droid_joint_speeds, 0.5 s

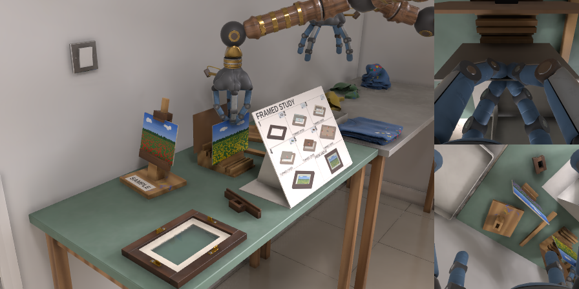R joints 37 64 -65 97 65 -116 -41, 717 -197 1130, 0 0 -100, 0 100 0, 195, tips 0 -110 179, 109 0 179, 0 109 179, -109 0 179. L joints -37 83 106 83 -85 -73 93, 765 270 959, 1 0 -100, 77 -64 0, 5, tips 0 12 178, 11 1 178, 0 -12 178, -11 -1 178. Torso joints 455. Base. Camera -210 1306 1433, 66 -65 -37, -70 -71 0

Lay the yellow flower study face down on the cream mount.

[0.00, 0.00, 0.00, 0.00, 0.00, 0.00, 0.00, 0.00, 0.000, 0.000, 0.000, 0.000, 0.000, 0.000, 0.000, 0.000, 0.000, 0.000, 0.000, 0.000, -0.04, 0.28, -0.19, 0.19, -0.21, -0.23, -0.22, 1.00, 0.000, 0.000, 0.000, 0.001, 0.000, 0.002, 0.000, -0.002, 0.002, -0.002, 0.001, 0.002, 0.004, 0.000, 0.000, 0.000]
